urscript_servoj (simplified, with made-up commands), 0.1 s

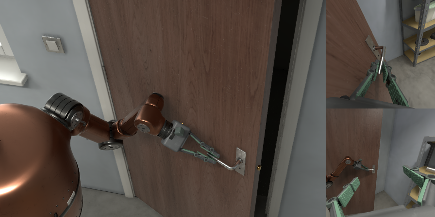R joints 29 43 7 125 -77 59 -45, 466 -91 1187, 32 94 -7, 89 -28 36, 138. L joints -1 25 40 140 -147 87 -33, 491 468 947, 81 24 -53, -10 -84 -53, 14. Torso joints 338. Camera 967 -372 2301, -41 52 -75, 83 55 -8
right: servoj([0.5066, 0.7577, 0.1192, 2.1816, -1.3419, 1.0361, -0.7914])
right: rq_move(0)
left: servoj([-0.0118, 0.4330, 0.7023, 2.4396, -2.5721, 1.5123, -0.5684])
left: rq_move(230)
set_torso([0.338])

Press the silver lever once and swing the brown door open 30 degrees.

right: servoj([0.5067, 0.7579, 0.1190, 2.1801, -1.3419, 1.0364, -0.7921])
left: servoj([0.0015, 0.4373, 0.6881, 2.4457, -2.5959, 1.5413, -0.5532])
left: rq_move(255)
